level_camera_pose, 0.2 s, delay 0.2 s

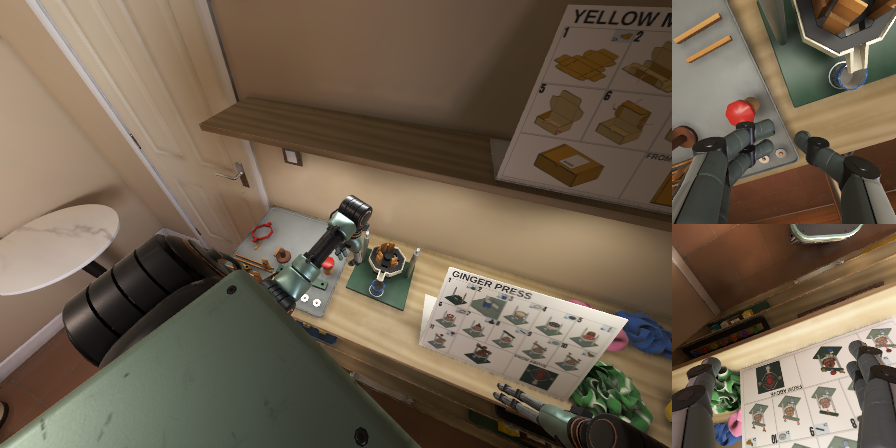R 446 670 18, 17 97 19, -75 0 66, 126, tips 0 -75 146, 12 74 147, -12 74 147. L 37 667 439, -6 100 2, 67 5 -74, 20, tips 0 19 145, 12 -18 147, -12 -18 147. Base. Head 41 48. Camera 1705, 0 74 67, 100 0 0
R611667254517597519425500566126t500500500i500500500m500500500 L509667360494600502567505426020t500500500i500500500m500500500 B500500500 E500500

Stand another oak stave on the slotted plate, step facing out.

L487672364493600497587505451021i500499500 E499500
